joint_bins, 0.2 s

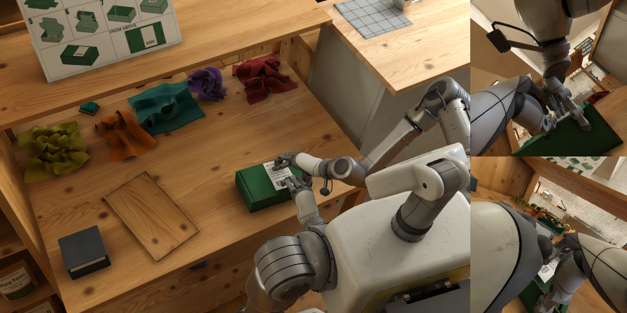R joints 74 40 -123 113 -21 -50 128, 519 -4 69, 17 24 -96, 82 51 27, 104, tips 9 -10 132, 25 110 136, 6 114 136, -12 113 131. L joints -2 11 -59 116 93 68 -105, 476 10 96, 85 14 -50, -50 -6 -87, 13, tips 16 -36 134, 25 -65 135, 6 -65 135, -11 -66 131. Torso joints 803. Base. Camera -277 500 1433, 55 -21 -81, -29 -95 5

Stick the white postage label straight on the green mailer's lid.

134 129 125 135 131 124 129 235 128 128 128 128 128 128 128 127 127 128 128 128 122 137 127 143 131 126 124 34 128 128 128 128 128 128 128 127 128 128 127 128 128 128 128 128
